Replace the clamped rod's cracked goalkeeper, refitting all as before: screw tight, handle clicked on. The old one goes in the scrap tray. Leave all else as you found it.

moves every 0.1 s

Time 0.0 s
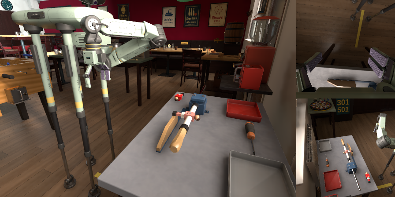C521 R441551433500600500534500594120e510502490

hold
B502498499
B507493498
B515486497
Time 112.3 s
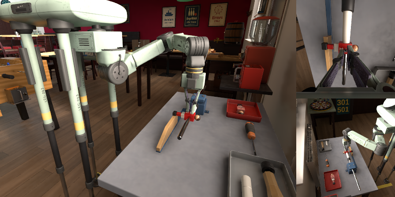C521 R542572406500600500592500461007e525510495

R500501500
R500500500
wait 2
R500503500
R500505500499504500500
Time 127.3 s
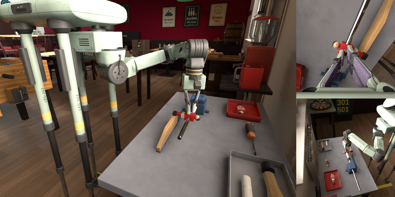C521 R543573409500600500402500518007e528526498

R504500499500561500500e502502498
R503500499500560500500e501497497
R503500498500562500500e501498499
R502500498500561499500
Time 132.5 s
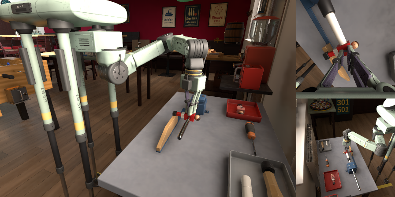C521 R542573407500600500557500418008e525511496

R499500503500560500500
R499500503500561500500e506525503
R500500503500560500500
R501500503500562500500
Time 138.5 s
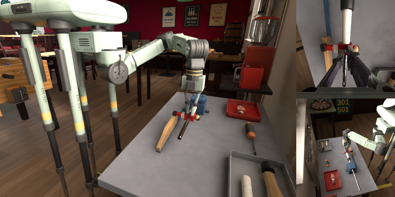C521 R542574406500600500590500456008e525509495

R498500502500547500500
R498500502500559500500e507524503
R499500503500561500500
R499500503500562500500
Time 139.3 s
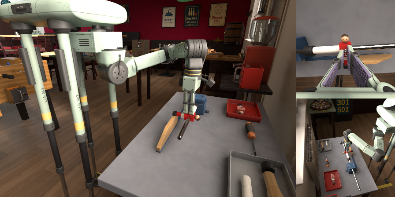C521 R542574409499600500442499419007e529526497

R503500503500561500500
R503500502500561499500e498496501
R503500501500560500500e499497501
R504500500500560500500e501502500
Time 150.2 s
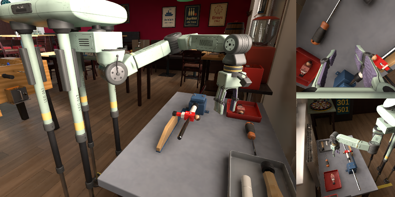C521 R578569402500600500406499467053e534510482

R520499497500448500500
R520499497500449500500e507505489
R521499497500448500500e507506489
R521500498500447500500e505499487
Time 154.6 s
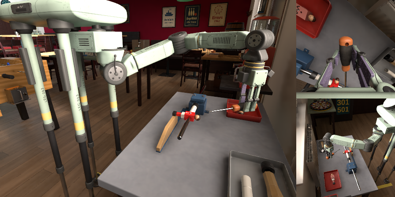C521 R595566401501600500509500400032e538510471

R487500502500540501500
R487500503500540500500
R487500503500540500500
R486500503500540501500
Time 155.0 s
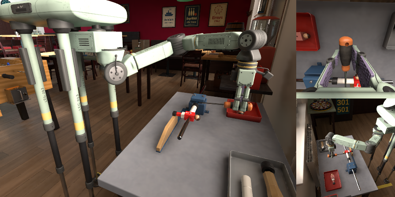C521 R589566403501600500452500412032e537512476

R486500502500540501500
R487500503500540500500
R487500503500539500500
R487500503501540501500
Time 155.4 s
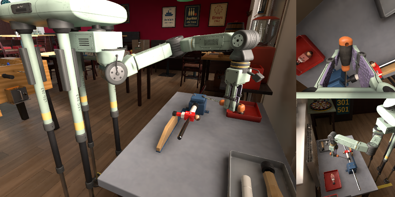C521 R583566404501600500411500454032e536515480

R487500502501539501500
R487500502500540500500
R487500503500540500500
R487499503500540501500
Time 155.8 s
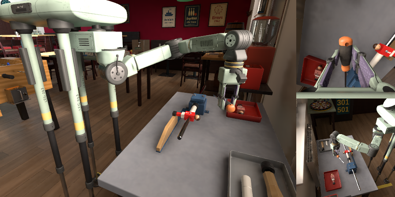C521 R578566405500600500401500511032e535517483

R487499503500540501500
R487498503499539501500
R486497502498540501500
R487494502497539503500e496498506
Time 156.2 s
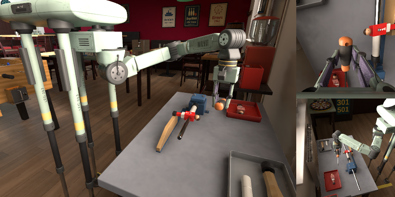C521 R572565406498600497423500564032e534521487

R487492502497539505500e496496505
R486489502496537506500e497493502
R486487502495535509500e498492500
R487483503495533512500e499487495
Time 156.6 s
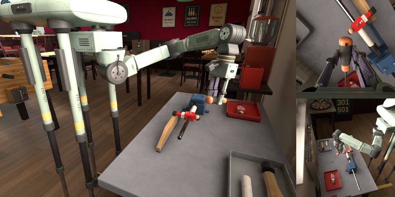C521 R566560407485599495466500594032e533518488

R487481503496529515500e502486489
R487479502497525516500e503482484
R486477502498520518500e505486481
R486476503499512519500e504487482
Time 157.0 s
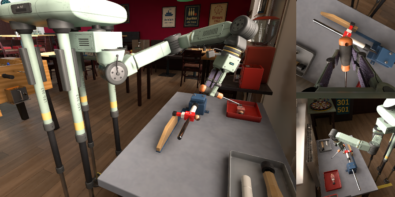C521 R560551408460592499499500600032e534512482

R487478502499498520500e500488490
R488480501499484518500e496493503
R489483502498475516500e492500516
R489484501497472516500e489506525
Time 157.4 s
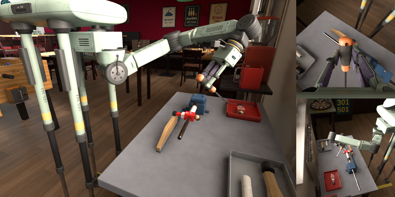C521 R555543409440579484475500597032e533509483

R490486500495471515500e487512531
R491487500493472514500
R491487501491471514500
R491488501490471513500
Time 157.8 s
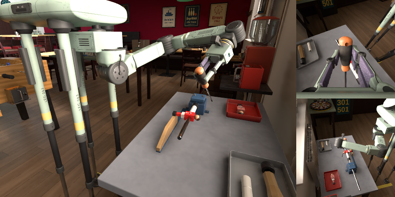C521 R551537408439562451437500578032e525514497

R491490500489471511500e464512544
R492491500489471510500e458510543
R492491500488471509500e454514542
R492492501486471507500e450519540
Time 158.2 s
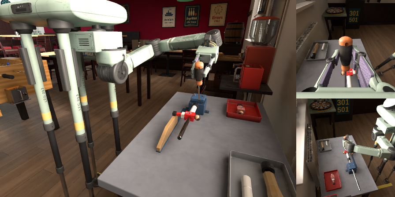C521 R548533408459543420411500545032e509519515

R492494501485471505500e445520537
R492496501485471504500
R492497502485471503500
R493498502485472501500
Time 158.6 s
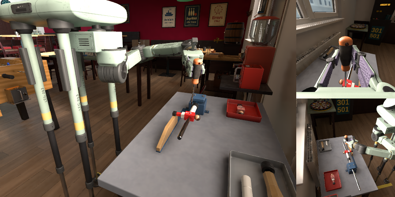C521 R545531409495522403400499505032e485528529

R493500502486474499500
R494504502487477498500
R496508502491484498500
R498511501495491499500
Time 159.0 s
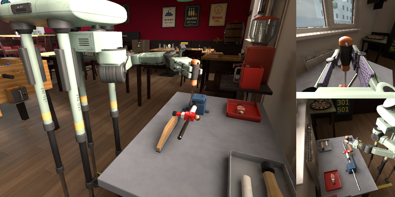C521 R542534410524506403403500476032e466539534

R499508500499496499500
hold
hold
hold
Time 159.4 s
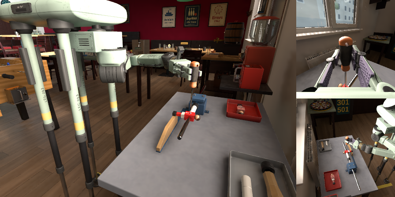C521 R542535410527506404404500473032e464541534

R500504500499501500500
R500507500498501500500
R501508500498500500500
R500507500499501500500
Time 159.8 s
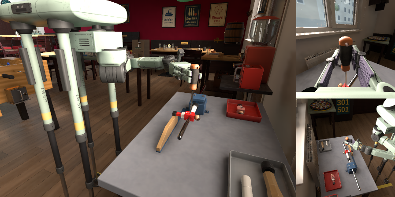C521 R543537410526503403403500474032e464545534

R500504501500505500500e506505499
R501504500500511500500e515506499
R502504499501516501500e526507497
R501504499501519500500e533511494
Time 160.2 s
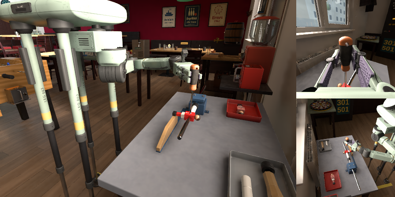C521 R543538410509504400400499491032e471547533

R501502499500520500500e536509492
R501501499500520500500
R501501499500521500500
R501501499500521500500
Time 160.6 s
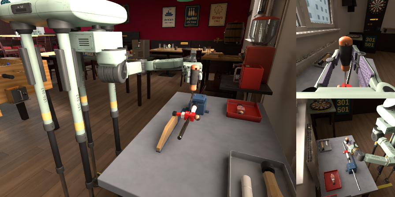C521 R544538410480504402402500520032e486550529

R501501499499520500500
R501501499499521500500
R501501498499521500500
R501501498499521500500e539497477
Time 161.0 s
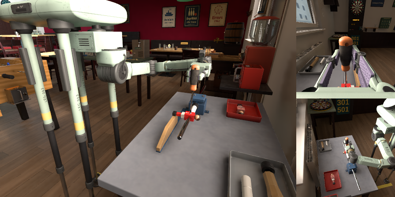C521 R544538410452504412412499548032e503551521

R500501498499521500500
R500501498499521500500
R500501498499521500500
R500501498499522500500
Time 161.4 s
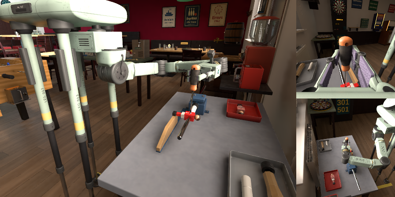C521 R545538409429504430430499571032e518549510

R500501498499521500500
R500501498499521500500e530495467
R500501499499519501500
R499501499499515501500
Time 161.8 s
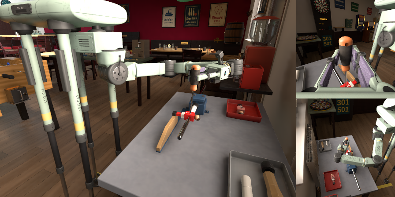C521 R545538409413504450450499587032e529547498

R499501499499510500500
hold
R499501500
hold
R499500500
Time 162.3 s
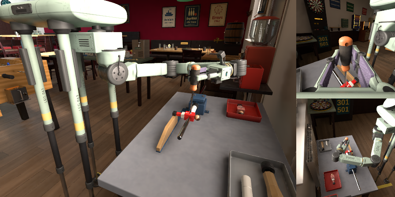C521 R545538409411504455455500589032e532547494

R499493500
R499486500
R501479500500497499500
R503474500501492496500
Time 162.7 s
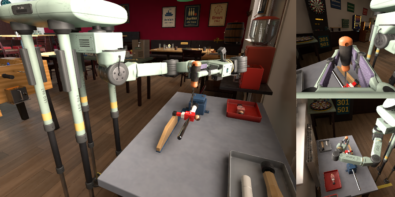C521 R545533408412506452452500588032e532545495

R506487498505485491500e487477519
R511498496507479490500e480476526
R513501497510476488500e476474528
R513503498512477487500e475472525
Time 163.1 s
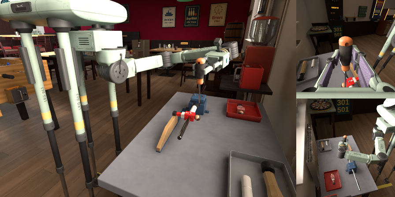C521 R550531407432525431429500570032e525535504

R515506498515482486500e481466515
R516509498516488487500e489464504
R516511498517494487500e497463494
R516514498518498487500
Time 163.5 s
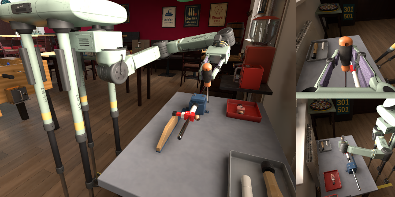C521 R556535406450553432419500559032e519521507

R516515498518500486500
R516517498519499486500
R516519498518497487500
R516521498518495487500e504485487
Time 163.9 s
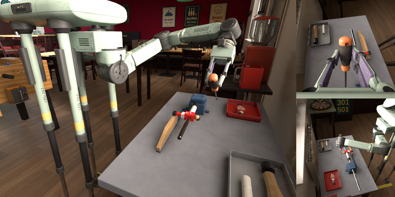C521 R563543405464578449418500557032e521508500

R515523499519492488500e506497491
R516523499519489489500e508503492
R515523498518484490500e509505492
R514523498517480492500e507501491
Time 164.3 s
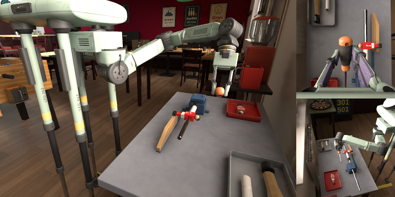C521 R570553404485593468408499540032e524509496

R513521499516477494500e507499490
R512520500516473495500e510500486
R512519499515470497500e512501483
R512517498513468499500e514505481
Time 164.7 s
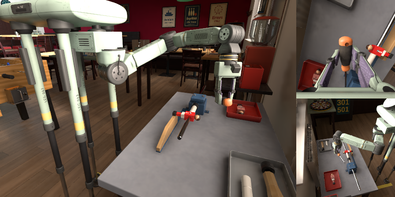C521 R575562404500599487400500501032e528509490

R513513498511465501500e513501480
R514509498508462502500
R515505498505461501500e508501485
R515504498502460501500e508507489
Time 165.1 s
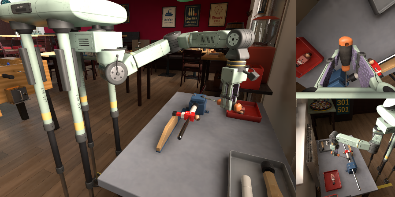C521 R581566403501600498415500448032e533509482

R515503498501461501500e506501489
R515500497501460500500e503494488
R514499497501461499500
R515500497500460500500
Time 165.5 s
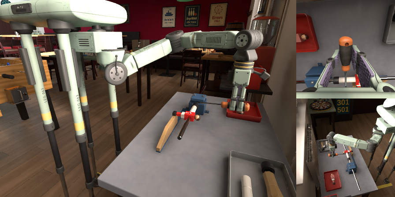C521 R588566402501600500458500409032e535509477

R515500498500459500500e506503490
R515499498500460500500e507508491
R515500497500460500500
R515501497500459500500
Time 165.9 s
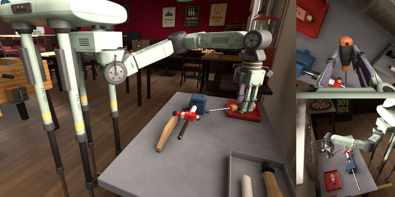C521 R594566401501600500516500401032e537510473

R514502497500460499500
R515504497500460499500
R516510497500460500500
R515518498500461500500
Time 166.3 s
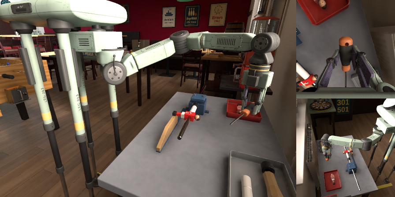C521 R601569400501600501568500427032e539509467

R513529498500464500500
R510536498500471500500
R507541499500482500500
R504539499499491499500
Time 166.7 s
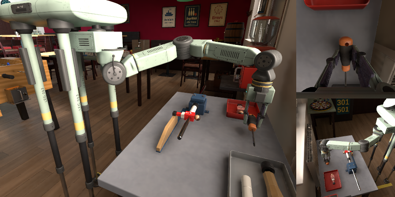C521 R604585399500600502590501456032e542515463

R501530499499496499500
R500519500
R500508500
R500502500500500500517
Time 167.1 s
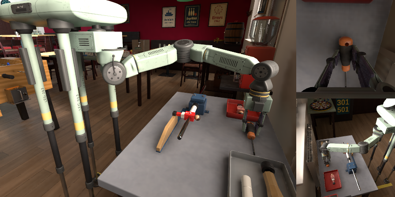C521 R605592399501600501591500458032e543519464

hold
hold
hold
hold
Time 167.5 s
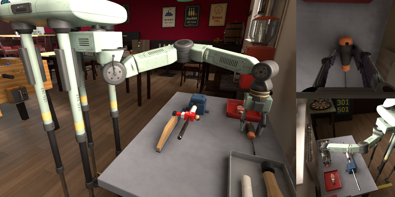C521 R605592399501600501591500458049e543519464

hold
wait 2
R500492500
R499484499500502500500
R496475495500507500500
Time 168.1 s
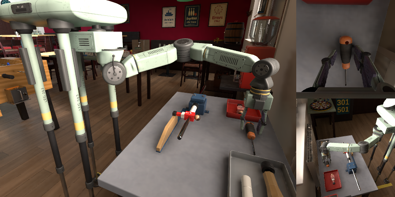C521 R604589399501600501590500457049e542518464

R492472488500515500491
R486478477500529500500
R481486467500541500500
R478494462500548501500
